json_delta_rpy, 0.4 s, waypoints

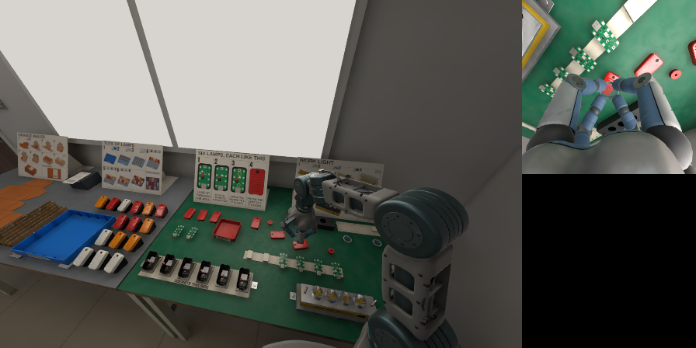R 487 93 104, 1 0 -100, 100 3 1, 23, tips 0 -20 157, 21 0 157, 0 22 157, -21 0 157. Base. Camera 27 177 711, 81 13 -57, 15 -99 0

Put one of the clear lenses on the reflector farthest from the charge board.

{"arm": {"position": {"x": -114.4, "y": -40.0, "z": 15.2}, "rotation": {"roll": 0.1, "pitch": 0.5, "yaw": -28.4}, "grip": 0.05, "thumb": {"thumb_x": 0.0, "thumb_y": 9.5, "thumb_z": -4.0}, "index": {"index_x": -13.8, "index_y": 0.0, "index_z": -6.8}, "middle": {"middle_x": 0.0, "middle_y": -14.9, "middle_z": -7.0}, "ring": {"ring_x": 13.7, "ring_y": 0.0, "ring_z": -6.8}}}
